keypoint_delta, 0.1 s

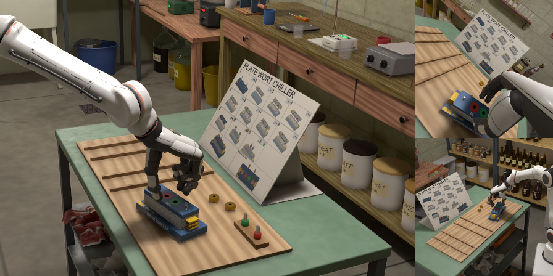R -69 707 1306, -1 100 1, 78 1 63, 53, tips 21 29 177, 33 104 178, 9 103 178, -14 56 92, -30 56 84. Base. Camera 806, 1 40 92, 100 -3 0

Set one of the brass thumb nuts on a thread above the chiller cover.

R501483501495499497502500503t500500500i500500500m500501500r500501501l500499500 B500500500
